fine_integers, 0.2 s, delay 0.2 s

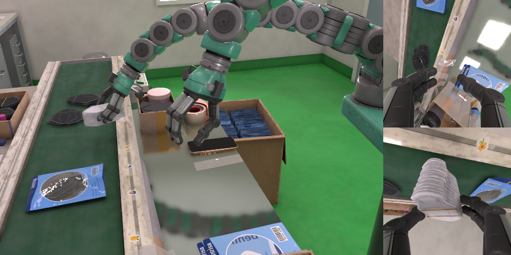R 988 -150 118, 62 21 -76, -37 93 -5, 57, tips 0 -41 145, 12 31 146, -12 35 146. L 729 254 235, 37 21 -90, -79 -43 -43, 38, tips 0 28 145, 12 -27 146, -12 -27 147. Camera 750 934 604, -4 -89 -45, -100 6 -3
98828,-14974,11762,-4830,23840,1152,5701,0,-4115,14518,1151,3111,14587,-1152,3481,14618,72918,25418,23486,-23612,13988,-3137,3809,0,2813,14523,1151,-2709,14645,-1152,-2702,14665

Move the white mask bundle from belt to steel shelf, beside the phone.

96019,-14092,11703,-5030,23876,1235,4043,0,-2771,14360,1151,2083,14447,-1151,2504,14475,72925,25406,23484,-23611,13987,-3137,3823,0,2888,14575,1151,-2705,14647,-1152,-2780,14655
